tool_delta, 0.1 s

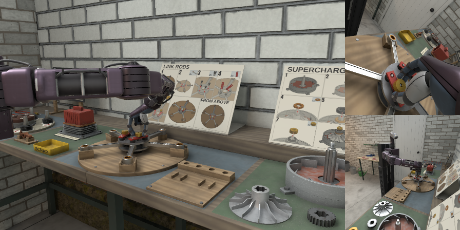R -129 293 1027, -1 100 0, -94 -1 34, 28, tips 12 19 104, 20 59 105, 6 60 105, -8 33 56, -18 33 50. Base. Camera 384, 0 22 98, 100 1 0

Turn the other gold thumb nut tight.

R499500501501501502494t500505500i500496500m500495500r500500499l500500500 B500500500
